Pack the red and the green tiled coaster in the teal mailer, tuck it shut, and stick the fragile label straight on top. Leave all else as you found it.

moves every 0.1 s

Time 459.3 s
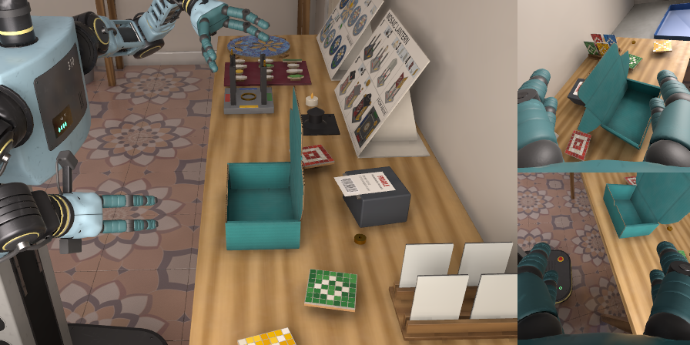C532 R441633435534555577594478475112t519434631i519566631m481566631r481434631e359646399 L489600535560539430420530448112t519566631i519434631m481434631r481566631e422625624

R499500500 L499500500
L498500500
L496500497498501502500
L492501491495503506500e500497501
L487501485490505512500e501494501
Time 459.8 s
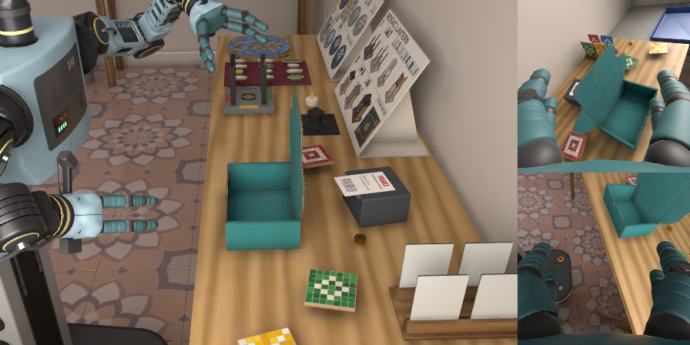C532 R441634435533555577594478475112t519434631i519566631m481566631r481434631e359646399 L488601534557539428418525449112t519566631i519434631m481434631r481566631e422625624

L481502479486507518500e500492502
L475501474482509525500e501491503
L470499471478510532500e501489503
L466496470475510540500e500487504
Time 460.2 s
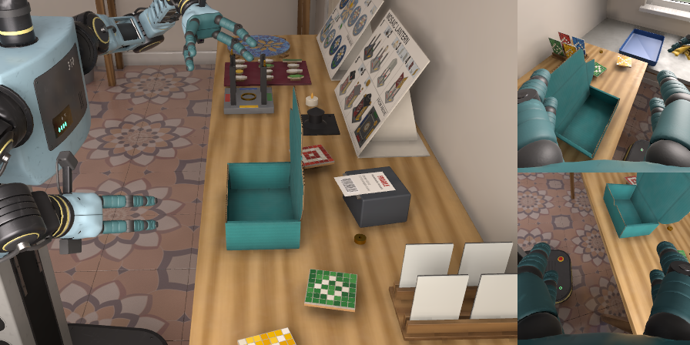C532 R441634435533555577594478475112t519434631i519566631m481566631r481434631e359646399 L479601525539537415411490455112t519566631i519434631m481434631r481566631e422622625

L464491471471509548500e499486504
L466485474469507556500e499485504
L471479478467504563500e498483503
L481474483466501571500e497483504
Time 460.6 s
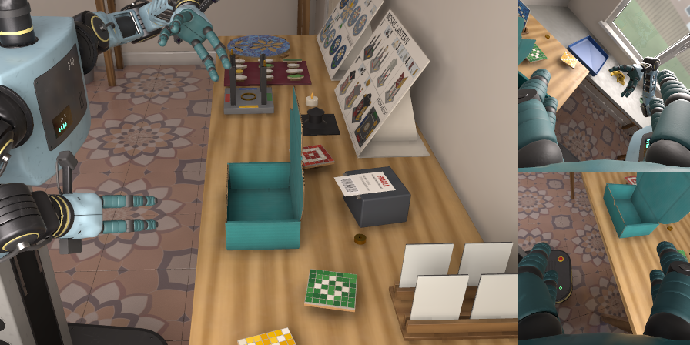C532 R441634435533555577594478475112t519434631i519566631m481566631r481434631e359647399 L468596516513521403437426475112t519566631i519434631m481434631r481566631e422617627

L494472490465498578500e495482504
L511472498465495585500e494482505
L528477506465491590500e492479505
L545486515464487594500e491480504
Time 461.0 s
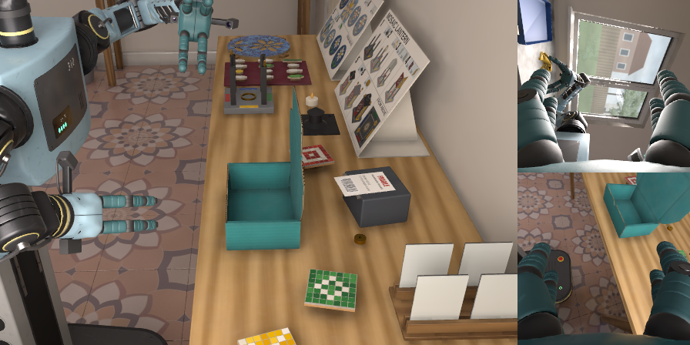C532 R441634435534555577594478475112t519434631i519566631m481566631r481434631e360647399 L471586515513493401528405510112t519566631i519434631m481434631r481566631e420610628

L559499525464482597500e487480505
L567517535463478599500e485480504
L569536545461475600500e484479504
L564554553460472599500e483480503
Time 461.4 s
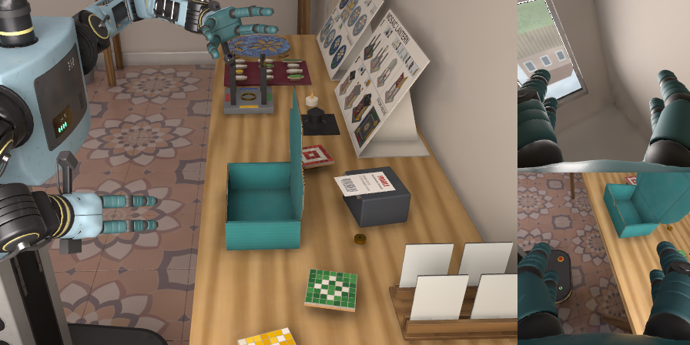C532 R441634435533555577594478475112t519434631i519566631m481566631r481434631e360647399 L494592526549489414587494550112t519566631i519434631m481434631r481566631e415603630

L553569559459468597500e481481503
L537580563459466594500e480485502
L519586564459463590500e478487502
L500587560459463585500e478488501
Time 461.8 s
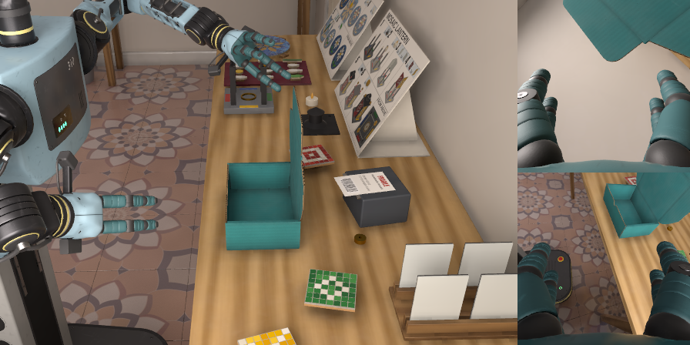C532 R441634435533555577594478475112t519434631i519566631m481566631r481434631e359646399 L507619547573524436517584551112t519566631i519434631m481434631r481566631e409598630

L483583552460463580500e479489500
R499499500 L470573543462463575500e480492500
L461563534464465569500e481493499
L457550525467468562500e482494499
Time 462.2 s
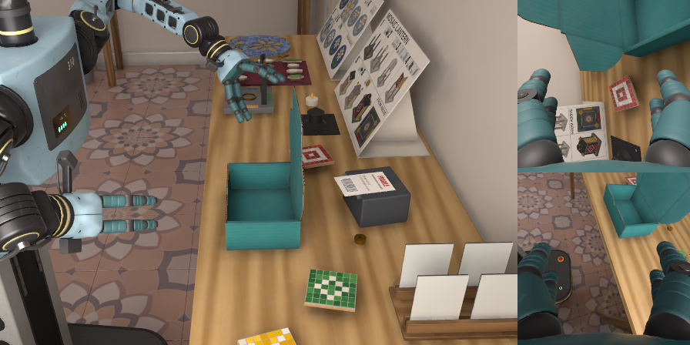C532 R441633435533555577594478475112t519434631i519566631m481566631r481434631e360646399 L498643562562558447432574502112t519566631i519434631m481434631r481566631e402594630

L456539517469471555500e483495499
L459528510472475548500e485495499
L463520505476479541500e488497499
L470513502480483533500e490498499
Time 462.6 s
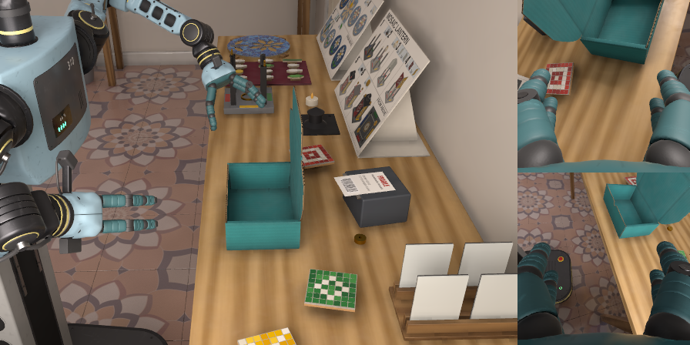C532 R441633435533555577594478475112t519434631i519566631m481566631r481434631e360646399 L485653565543569441410524463112t519566631i519434631m481434631r481566631e397593630

L477507500485487526500e494498499
L484504499489491518500e494500500
L491501499494495510500
hold
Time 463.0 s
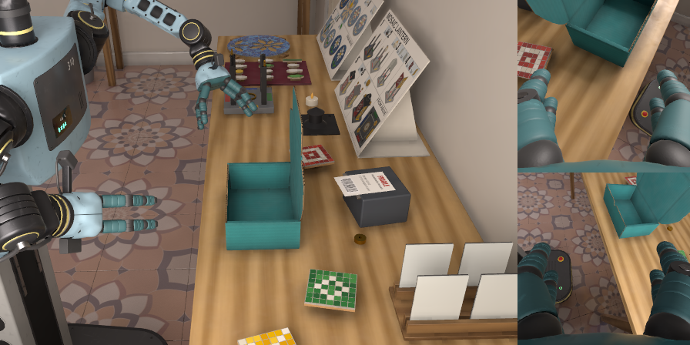C532 R441633435533555577594478475112t519434631i519566631m481566631r481434631e360647399 L480655565535569437412501452112t519566631i519434631m481434631r481566631e395592630

L498500500
hold
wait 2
R510504501500506501500 L516502502500502500500
R521508502501512502500 L535505505501504501500
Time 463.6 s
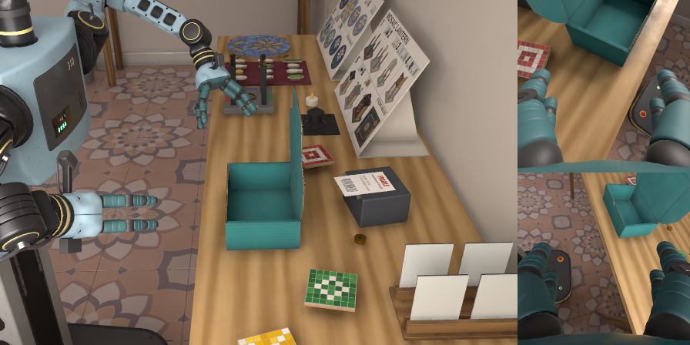C532 R441634435534555576594478474112t519434631i519566631m481566631r481434631e360647399 L481655565535570437412500452112t519566631i519434631m481434631r481566631e395593630

R533512503501518503500 L553507507502507501500
R540514503501522504500 L564509508502508501500
R543515503502524505500 L569509508503508501500
R543515504502525504500 L571509508503508500500
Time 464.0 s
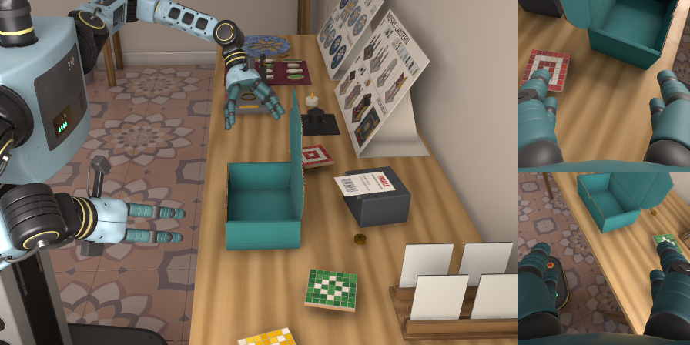C532 R454638436547556568587483453112t519434631i519566631m481566631r481434631e361645397 L500658568527571435408499460112t519566631i519434631m481434631r481566631e414605630

R542515504502525504500 L571509508503508500500
R542515504501525504500 L570509508503507500500
R543515504501525504500 L561507507503506500500
R543514504501525504500 L548506505503505500500e550512467
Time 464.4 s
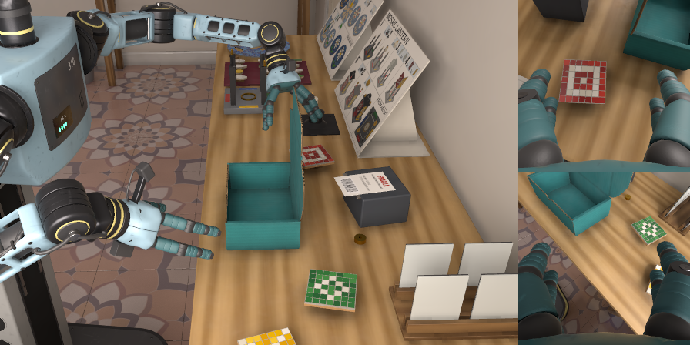C532 R469644437561558554572489431112t519434631i519566631m481566631r481434631e366641391 L523661570520573435405499469112t519566631i519434631m481434631r481566631e436617620

R543514504502525504500 L530503502502503500500
R543514505502525503500
R543514505502525503500
R543515503502525503500
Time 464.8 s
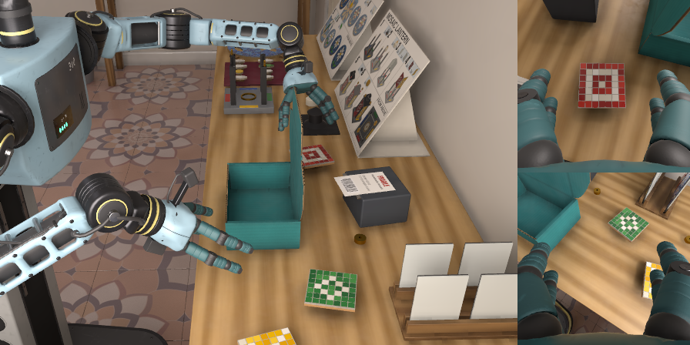C532 R484649438570561536550494414112t519434631i519566631m481566631r481434631e380633383 L530662571518574435404499472112t519566631i519434631m481434631r481566631e444618614

R543515501501526504500 L500499501
R544515502501526504500
R544514505501525504500
R544513507502524504500
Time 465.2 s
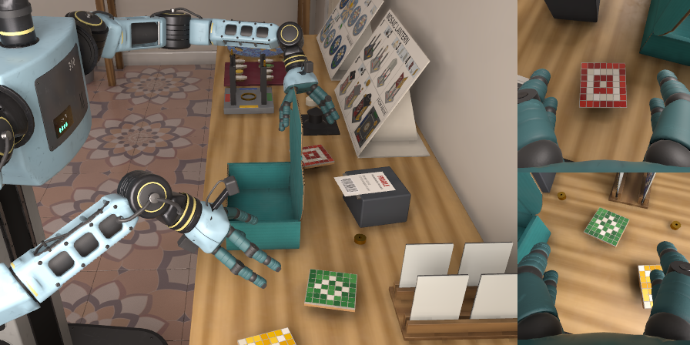C532 R499655438575565516524497403112t519434631i519566631m481566631r481434631e397641387 L531662571519574436404500472112t519566631i519434631m481434631r481566631e444618614

R544513507501524504500
R544513507501524504500
R543514507501524504500
R540513507501523504500
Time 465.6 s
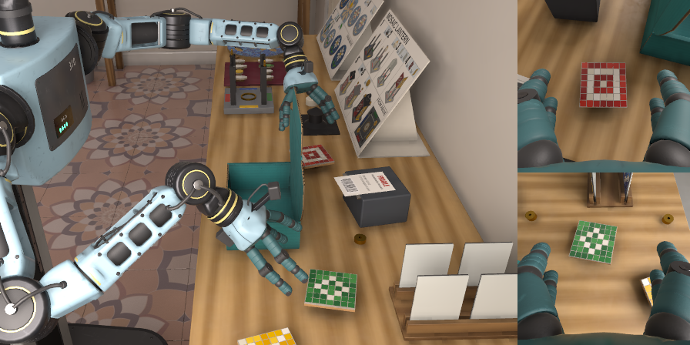C532 R514659439573569497497500400112t519434631i519566631m481566631r481434631e415650401 L531662571519574436404500472112t519566631i519434631m481434631r481566631e444617614

R529509505501517503500
R518505504500511502500
hold
hold
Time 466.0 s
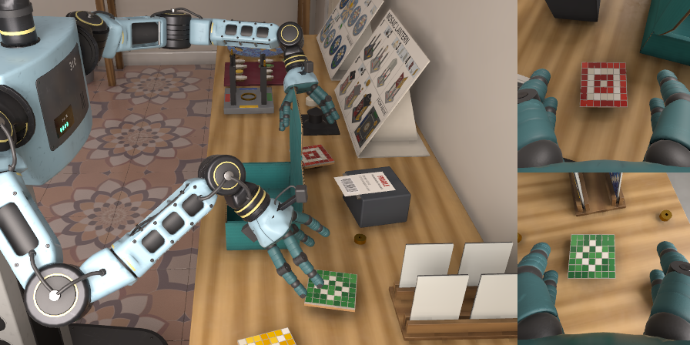C532 R522662440569571487481500402112t519434631i519566631m481566631r481434631e424652409 L531662571519574436404500472112t519566631i519434631m481434631r481566631e444617615

hold
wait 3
R499499499 L498499499
hold
L498498499
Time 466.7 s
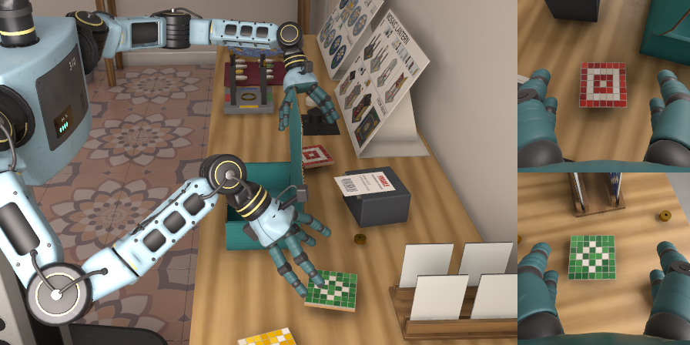C532 R522662440569571486481500402112t519434631i519566631m481566631r481434631e424652410 L530662571519574436404500472112t519566631i519434631m481434631r481566631e444617615

hold
hold
R506510502t500505500i500495500m500495500r500505500 L501510493t500495500i500505500m500505500r500495500
R513521505e505501508 L503522486
R521531509501500499500t500505500r500505500e508502513 L505533481t500495500i500505500m500505500r500495500
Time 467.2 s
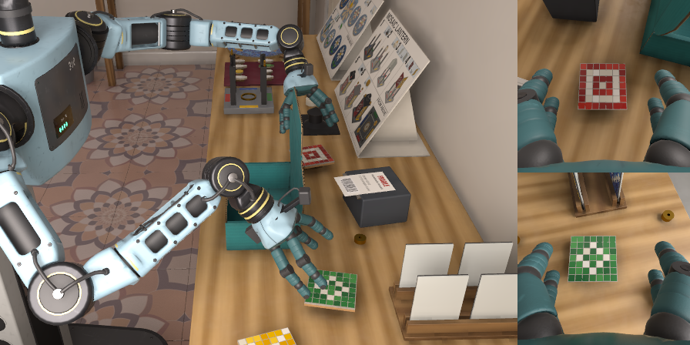C532 R524665441569571486481500402108t519438631i519562631m481562631r481437631e424652411 L531665569518574436404499472109t519562631i519437631m481437631r481563631e444619614

R524535509t500501501i500498501m500498501r500502501 L506537479i500503501m500503501r500497501
R522533508t500507502i500489503m500489503r500511503 L505534480t500493502i500511503m500511503r500489503
R518528504t500503501i500495501m500495501r500504501 L504528483t500497501i500505501m500505501r500496501
R512519501t500508501i500488502m500488502r500512502 L502518488t500493502i500511502m500511502r500489502
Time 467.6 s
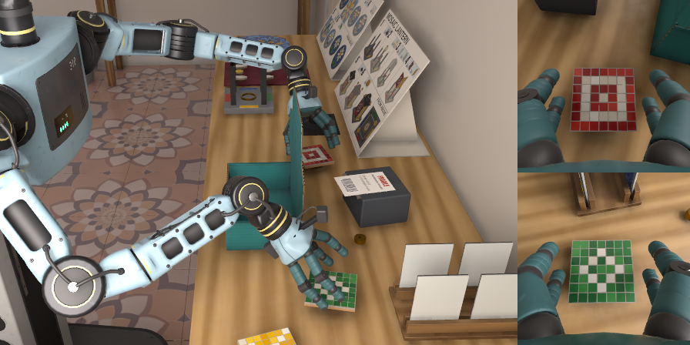C532 R532676444569571486481500402096t519443633i519555633m481555633r481445633e427653416 L533676563518574435404499472096t519557632i519445633m481445633r481555633e448623609

R507512500t500512501i500481501m500481501r500519501 L500511493t500490501i500515501m500515501r500485501
R503506499t500512501i500481501m500481501r500519501 Lt500503499i500494498m500494498r500505498
Rt500493498i500511497m500510497r500491497 Lt500507498m500491497r500509497
Ri500518497m500512497r500488497 Lm500490497r500511497
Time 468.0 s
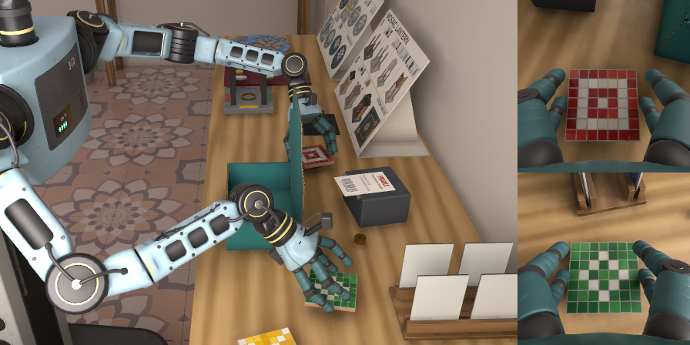C532 R534678444570570487481500402073t519452633i519541634m481551633r481449633e428653417 L533679562519574436404500472094t519556632i519446633m481444632r481555632e448625608

Rt500497498i500507497m500509497r500491497 Lt500497499i500501499m500502499r500499499
Rt500501499i500502498m500503499r500497499 Lt500499500i500501500m500502500r500498500
Rt500501500i500502499m500499500r500501500 Lt500494501i500511501m500512502r500488502
Rt500503501i500496501m500489502r500511502 Lt500496500i500503500m500505500r500495500
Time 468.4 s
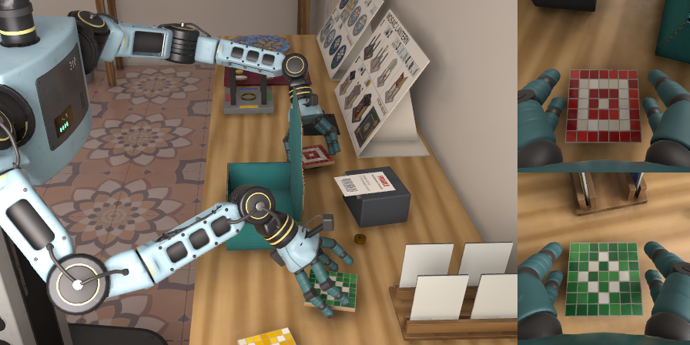C532 R534679444570570487481501402090t519446631i519553631m481559631r481441631e428653417 L533679561519574436404500472094t519556632i519445632m481445631r481555631e448625608

Rt500504499i500496499m500495500r500505500 L499499499t500497499i500503499
Rt500503500i500496500m500496500r500504500 Lt500498499i500501499m500497499r500503499
Rt500502499i500498499m500498499r500503499 Lt500497499i500503499
Rt500502500m500496500r500504500 Lt500496501i500505501m500507501r500493501
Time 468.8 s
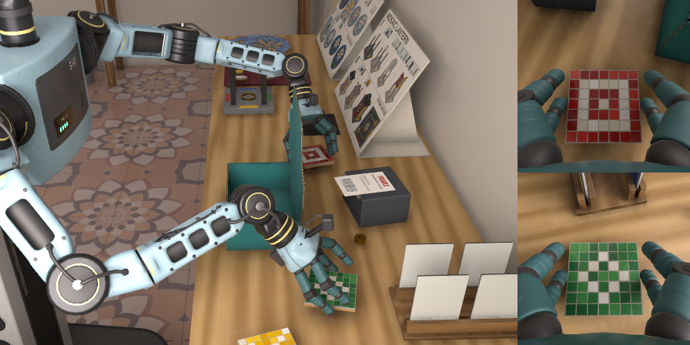C532 R534679444570570487481501402083t519450631i519549631m481553631r481447631e428653417 L533679561519574436404500472084t519550631i519450631m481446631r481554631e448625608

Rm500496500r500504500 Lt500490501i500515501m500519501r500482501
Rt500503501i500495501m500495501r500505501 Lt500499500i500501500m500504500r500496500
Rt500508500i500486500m500486501r500514501 Lt500498500i500504500m500505501r500495501
Rt500513500i500478500m500478501r500522501 Lt500504500i500494499m500502500r500497500
